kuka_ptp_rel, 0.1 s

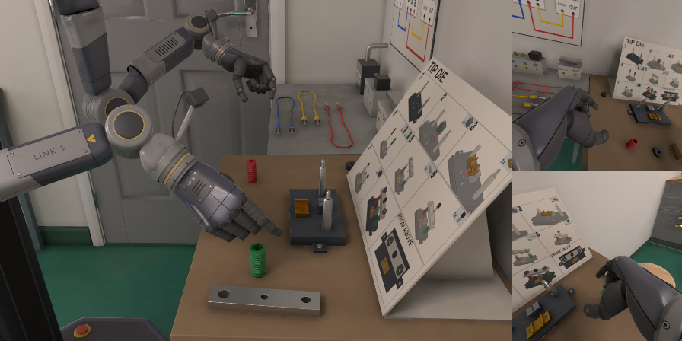R joints -48 -11 21 110 -37 -60 111, 476 -142 92, 60 36 -71, 51 -86 -1, 39, tips 15 9 124, 15 84 126, 7 44 73, -10 41 64, -22 40 58. L joints 19 10 28 103 51 -92 -4, 448 288 154, 19 -72 -67, -97 -26 0, 31, tips 15 -15 124, 15 -78 125, 6 -44 74, -10 -40 66, -21 -39 60. Torso joints 593. Base. Camera 511 -722 468, -7 89 -45, 100 6 -3

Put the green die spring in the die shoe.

R: PTP_REL {A1 0.31, A2 -1.62, A3 0.64, A4 -0.66, A5 1.01, A6 3.10, A7 -0.10}
L: PTP_REL {A1 0.00, A2 0.04, A3 -0.01, A4 -0.08, A5 -0.03, A6 0.02, A7 -0.02}
L: GRIP(31.3)
